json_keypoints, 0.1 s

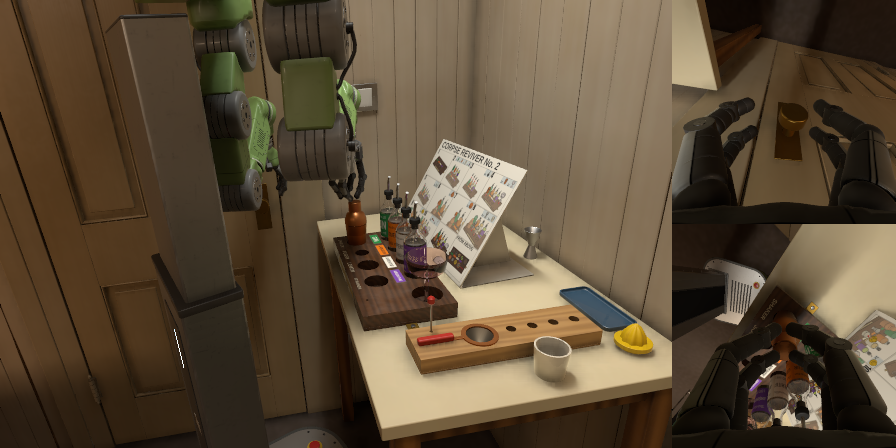R 344 155 173, 0 0 -100, 95 30 0, 4, tips 19 -10 147, 18 10 147, -18 13 147, -18 -13 147. L 211 426 151, 6 25 -97, -97 22 0, 65, tips 18 40 147, 18 -41 147, -18 -40 147, -18 40 147. Base. Camera -242 -812 529, 45 81 -36, 86 -51 -7
{"right": {"points": [344.0, 155.8, 293.0, 332.5, 151.8, 173.0, 354.9, 158.9, 172.9], "thumb": [18.7, -9.5, 146.6], "index": [18.4, 10.0, 147.0], "middle": [-18.4, 13.0, 146.5], "ring": [-18.4, -13.0, 146.6]}, "left": {"points": [204.7, 395.4, 266.6, 169.9, 435.0, 150.7, 252.8, 416.1, 150.5], "thumb": [18.5, 40.2, 146.9], "index": [18.4, -40.8, 146.9], "middle": [-18.4, -40.4, 146.9], "ring": [-18.4, 40.1, 146.9]}, "base": [0.0, 0.0, 0.000]}

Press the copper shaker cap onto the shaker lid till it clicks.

{"right": {"points": [344.3, 154.7, 291.4, 334.4, 151.4, 171.4, 353.5, 157.3, 171.3], "thumb": [18.7, -2.5, 143.6], "index": [18.4, 0.0, 142.0], "middle": [-18.4, 4.0, 142.5], "ring": [-18.4, -4.1, 142.6]}, "left": {"points": [204.7, 395.0, 266.6, 170.1, 434.8, 150.8, 252.7, 415.9, 150.6], "index": [18.4, -40.7, 147.0], "middle": [-18.4, -40.4, 147.0], "ring": [-18.4, 40.1, 147.0]}, "base": [0.1, 0.0, 0.000]}
